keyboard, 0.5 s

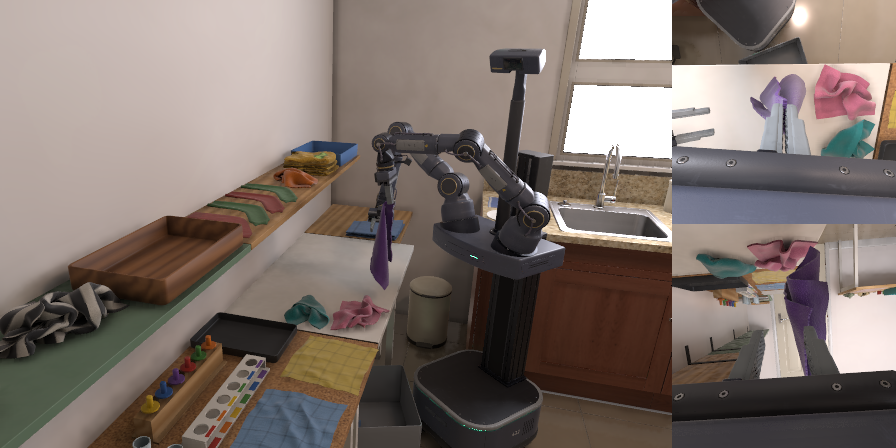R 190 716 1992, -21 33 -92, 97 0 -23, 40. L 215 534 1809, 17 98 -6, -36 0 -93, 3. Base. Camera 1670, 0 33 94, 100 -1 0

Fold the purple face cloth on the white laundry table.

R> d1 s33 k1 e4 L> d5 w6 q17 x2
